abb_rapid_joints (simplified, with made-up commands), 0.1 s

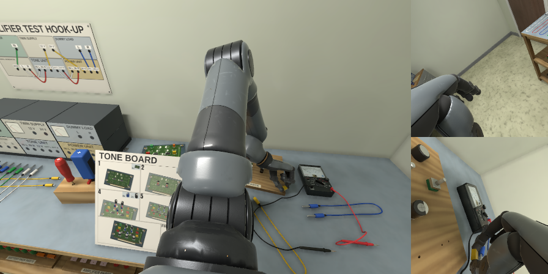R joints 2 121 -112 95 -62 44 -76, -190 -579 44, -33 40 -86, -92 -34 20, 4, tips 15 32 123, 25 60 125, 6 44 63, -13 42 57. L joints 55 74 -22 121 72 -96 51, 556 241 384, 0 0 -100, -100 0 0, 96, tips 17 13 122, 29 -106 123, 6 -107 125, -18 -107 121. Torso joints 686. Base. Head -83 35. Camera 61 -88 608, 10 -81 -58, -99 -12 0
T_ROB_R: MoveAbsJ [1.6,121.3,-112.3,95.2,-62.3,44.1,-75.5], v10, fine, tool0;
T_ROB_R: g_MoveTo 3.5;
T_ROB_R: Set_thumb [15.3,32.0,123.0];
T_ROB_R: Set_index [24.7,60.0,124.9];
T_ROB_R: Set_middle [5.6,44.0,63.4];
T_ROB_R: Set_ring [-13.4,41.7,57.3];
T_ROB_L: MoveAbsJ [55.2,73.9,-21.7,121.2,72.2,-95.7,51.2], v10, fine, tool0;
T_ROB_L: g_MoveTo 96.0;
T_ROB_L: Set_thumb [16.9,12.7,121.9];
T_ROB_L: Set_index [29.1,-106.0,123.5];
T_ROB_L: Set_middle [5.6,-106.9,124.6];
T_ROB_L: Set_ring [-18.0,-107.0,121.0];
Set_torso [686.1];
Set_base [0.0,0.0,0.0];
Set_head [-83.1,35.5];

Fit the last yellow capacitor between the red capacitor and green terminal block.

T_ROB_R: MoveAbsJ [2.5,124.1,-113.6,98.2,-63.2,40.1,-67.2], v150, fine, tool0;
T_ROB_R: g_MoveTo 0.0;
T_ROB_R: Set_thumb [17.4,42.1,120.4];
T_ROB_R: Set_index [23.7,50.5,121.1];
T_ROB_R: Set_middle [5.6,44.9,63.1];
T_ROB_R: Set_ring [-13.3,41.6,57.4];
T_ROB_L: MoveAbsJ [55.3,73.9,-21.8,121.2,72.2,-95.7,51.2], v10, fine, tool0;
Set_head [-82.9,35.5];
